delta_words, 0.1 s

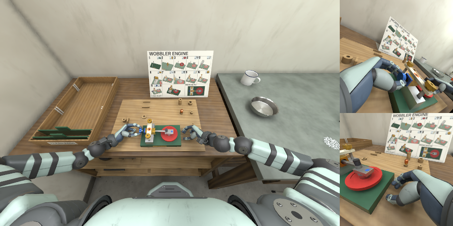R 81 568 280, -72 70 -1, -1 0 100, 26, tips 12 20 105, 20 58 105, 5 58 105, -8 34 56. L -157 518 279, 99 12 0, 0 -1 -100, 17, tips 12 -24 104, 20 -54 106, 5 -54 105, -8 -36 47. Base. Head 0 53. Camera 596, 0 80 61, 100 0 0

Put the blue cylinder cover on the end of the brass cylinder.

R down 1 tipaway 0 open 1t500500500i500500500m499503501r500500500 L right 1 near 1 ccw 1 close 15t501488497i499507498m500505498r500500500 B500500500
